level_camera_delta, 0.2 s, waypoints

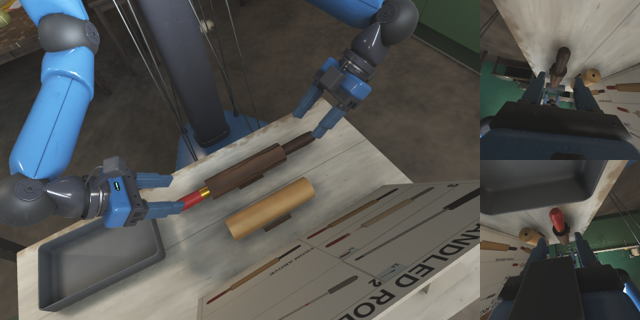R -203 463 240, 64 70 33, -47 0 88, 56. L 79 463 387, -64 69 -34, 47 0 -88, 56. Base. Camera 541, -12 83 55, 99 14 0

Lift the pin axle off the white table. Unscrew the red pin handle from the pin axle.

R506518503500500500494 L494518498500500500494 B500500500
